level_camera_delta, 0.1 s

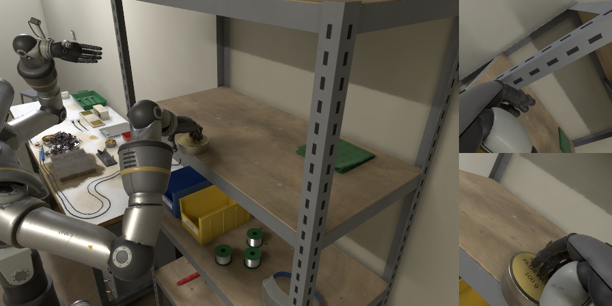R -130 442 883, 5 94 35, 65 -29 70, 54, tips 13 5 104, 18 73 105, 3 71 104, -11 73 102, -23 75 92. L -454 236 1126, 81 -8 -59, -58 -29 -76, 81, tips 13 10 103, 18 -89 104, 3 -89 105, -11 -90 102, -24 -88 86. Camera 1848, 0 48 88, 100 0 0

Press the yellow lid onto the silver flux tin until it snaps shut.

R495504494499500501496t500500500i500500500m500492500r500500500l500500500 L500500499
